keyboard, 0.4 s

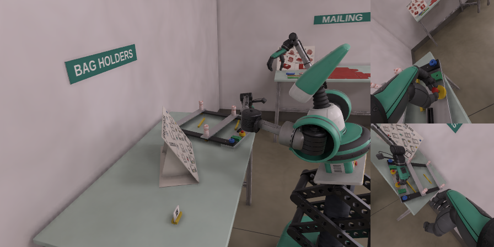R 588 398 1781, -1 100 0, -100 -1 1, 45, tips 15 17 124, 21 76 125, 4 76 125, -13 77 122, -28 79 109. L 378 682 1583, 1 100 -1, -34 0 -94, 9, tips 15 -32 124, 24 -57 125, 7 -57 125, -10 -43 56, -22 -42 51. Base. Camera 753, -3 39 92, 100 8 0

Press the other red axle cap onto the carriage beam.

L> a1 f6 x9
